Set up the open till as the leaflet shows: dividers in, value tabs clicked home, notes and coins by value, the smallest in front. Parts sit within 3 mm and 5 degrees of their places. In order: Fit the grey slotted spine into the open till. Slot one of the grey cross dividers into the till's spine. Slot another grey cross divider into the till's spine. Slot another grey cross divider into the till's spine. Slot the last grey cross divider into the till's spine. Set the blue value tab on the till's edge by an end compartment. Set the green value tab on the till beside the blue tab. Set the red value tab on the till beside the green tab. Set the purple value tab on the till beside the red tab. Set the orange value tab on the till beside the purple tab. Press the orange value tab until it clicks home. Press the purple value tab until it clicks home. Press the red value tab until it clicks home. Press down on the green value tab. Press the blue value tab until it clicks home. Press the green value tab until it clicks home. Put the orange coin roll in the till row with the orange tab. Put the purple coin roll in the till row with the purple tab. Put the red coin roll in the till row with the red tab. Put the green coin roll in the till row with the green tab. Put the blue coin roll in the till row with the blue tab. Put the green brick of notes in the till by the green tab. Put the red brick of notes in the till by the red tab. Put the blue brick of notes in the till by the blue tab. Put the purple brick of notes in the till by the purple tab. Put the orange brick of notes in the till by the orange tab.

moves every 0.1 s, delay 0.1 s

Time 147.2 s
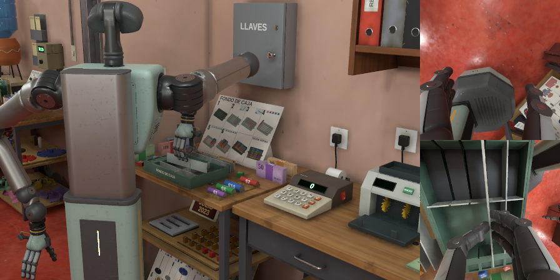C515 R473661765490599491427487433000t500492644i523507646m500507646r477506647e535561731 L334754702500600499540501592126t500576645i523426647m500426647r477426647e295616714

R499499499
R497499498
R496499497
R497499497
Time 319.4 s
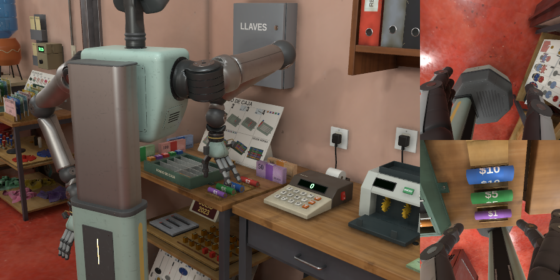C515 R507664705500600501565501424097t500441645i523602629m500557646r477600631e561548682 L371738710500600499568501573126t500576645i523426647m500426647r477426647e338600734

Re500508501
R500502499
hold
hold
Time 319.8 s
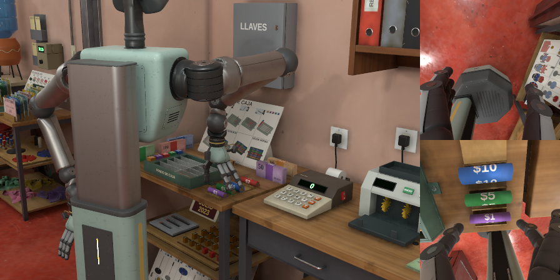C515 R507668705500600500565500424097t500441645i523602629m500557646r477600631e563553682 L370738710500600499568501573126t500576645i523426647m500426647r477426647e338600734

hold
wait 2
R500506498
R500512498500499500500
R500515499
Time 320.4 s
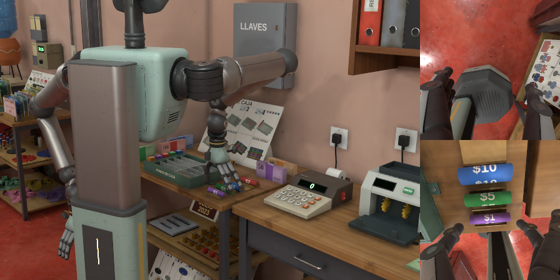C515 R507668705500600501565500424097t500441645i523602629m500557646r477600631e563553682 L371738710500600499568501573126t500576645i523426647m500426647r477426647e338600734

R500513499
R500507498
hold
hold
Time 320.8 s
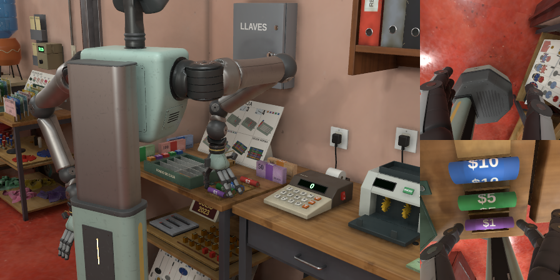C515 R507674704500600500566500425097t500441645i523602629m500557646r477600631e562558683 L371738710500600499568501573126t500576645i523426647m500426647r477426647e338600734

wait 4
Rt500504500m500496500r500502498
R500499499t500508500m500493500
Rt500511500m500490500
Rt500510500m500495500r500503497
Rt500497500m500499500
